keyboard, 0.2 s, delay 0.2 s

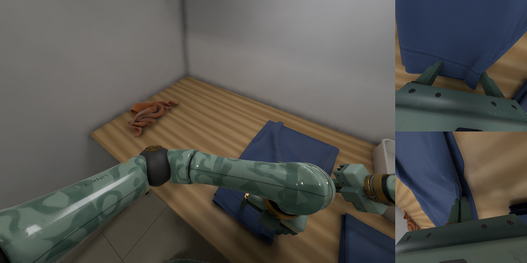R 389 450 183, -27 86 43, 46 51 -73, 3. L 172 446 92, 1 100 -1, 80 -1 -60, 89. Base. Head 7 47. Camera 1260, 0 74 68, 100 0 0

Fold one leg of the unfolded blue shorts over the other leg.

R> r1 z27 L> d1 r4 s1 z11
